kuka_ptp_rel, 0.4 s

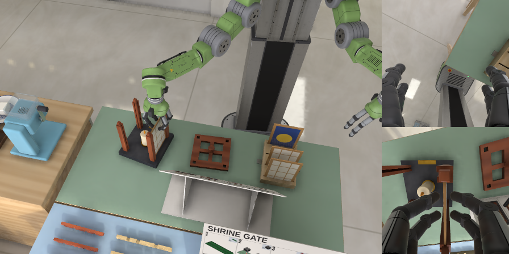R joints 39 5 55 40 136 124 24, 457 -512 969, -1 -2 -100, 28 96 -2, 16, tips 18 -16 147, 18 16 146, -18 16 147, -18 -16 146. L joints 15 -35 85 58 128 137 -138, 427 289 1011, 0 0 -100, 32 -95 0, 126, tips 18 74 147, 18 -74 147, -18 -74 147, -18 74 147. Torso joints 837. Base. Camera 1245 -310 2031, -59 -5 -80, -9 100 0

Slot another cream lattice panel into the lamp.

R: PTP_REL {A1 -0.66, A2 -1.43, A3 4.89, A4 -0.24, A5 -3.27, A6 5.22, A7 -3.65}
R: GRIP(16.5)
